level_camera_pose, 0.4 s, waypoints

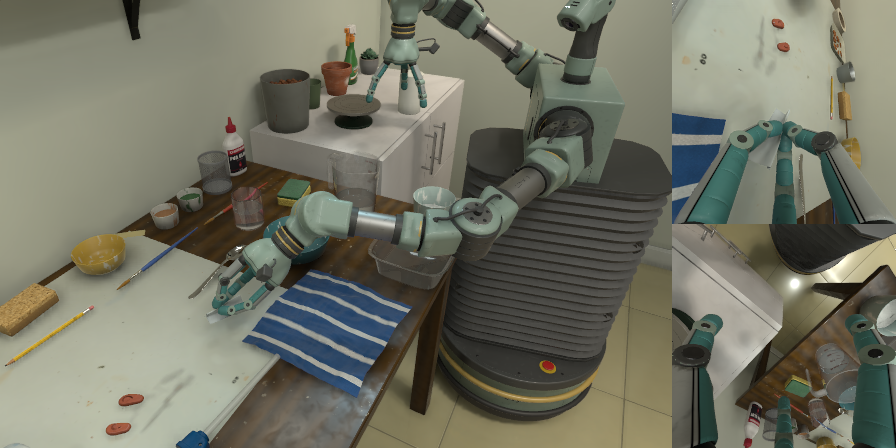R 163 436 1241, 0 100 0, -29 0 -96, 142, tips 0 -82 147, 71 41 147, -71 41 147. L -214 609 635, -74 58 -34, -54 -81 -23, 0, tips 0 6 149, 8 -5 149, -7 -3 148. Camera 679, -1 57 82, 100 1 0
R541609560500600500471500404142t500500500i500500500m500500500 L446652409426558466446419477000t500500500i500500500m500500500

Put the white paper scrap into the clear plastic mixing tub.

L482643427446581480420443485001t500486493i484510490m515507491
